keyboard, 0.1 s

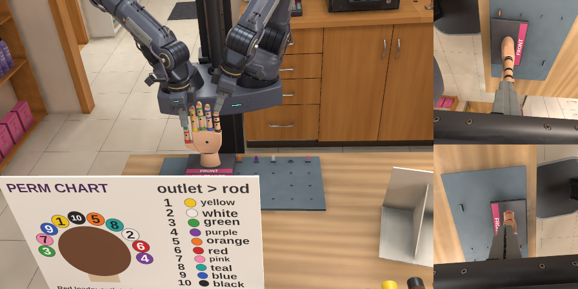R -168 739 1170, 0 100 -1, 11 1 99, 1. L -60 693 1169, -38 93 3, -11 -1 -99, 0. Camera 1737, -5 58 81, 100 9 0

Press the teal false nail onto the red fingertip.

R> r5 s1 x1
